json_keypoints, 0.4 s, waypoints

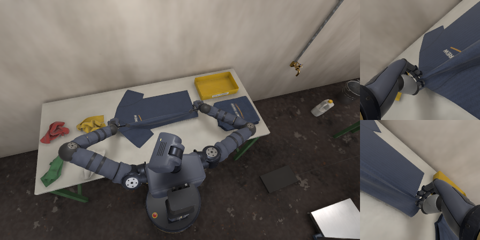R 540 -309 903, 8 0 -100, 100 2 8, 0, tips 16 43 123, 23 57 126, 4 56 125, -12 51 122, -27 53 109. L 528 303 903, 8 1 -100, -100 -2 -8, 1, tips 16 -42 122, 21 -58 125, 4 -59 125, -12 -54 122, -28 -56 110. Base. Camera -212 84 2170, 47 -17 -87, -26 -96 5
{"right": {"points": [530.1, -309.7, 1022.8, 529.6, -309.6, 902.4, 549.5, -309.2, 903.9], "thumb": [16.1, 43.4, 122.7], "index": [23.0, 57.3, 125.6], "middle": [3.5, 56.1, 124.8], "ring": [-12.2, 50.6, 122.0], "little": [-27.3, 52.7, 109.1]}, "left": {"points": [519.3, 302.4, 1023.1, 517.9, 302.9, 902.6, 538.8, 303.3, 904.2], "thumb": [16.2, -42.4, 122.2], "index": [21.2, -58.2, 124.9], "middle": [4.5, -58.5, 124.6], "ring": [-12.5, -54.2, 121.6], "little": [-28.0, -56.0, 109.6]}, "base": [0.0, 0.0, 0.000]}

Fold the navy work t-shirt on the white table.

{"right": {"points": [569.1, -309.2, 1050.4, 573.5, -309.3, 930.0, 593.3, -309.1, 932.4], "thumb": [19.7, 70.9, 107.2], "index": [19.6, 36.9, 117.2], "middle": [4.2, 47.9, 120.7], "ring": [-12.2, 51.3, 122.0], "little": [-27.1, 53.6, 109.1]}, "left": {"points": [557.9, 304.1, 1050.5, 562.2, 304.2, 930.2, 582.1, 304.5, 932.5], "thumb": [19.5, -69.3, 108.0], "index": [20.1, -40.4, 117.7], "middle": [4.5, -48.5, 120.6], "ring": [-12.4, -54.2, 121.3], "little": [-27.5, -55.5, 109.6]}, "base": [-0.6, 0.0, 0.000]}
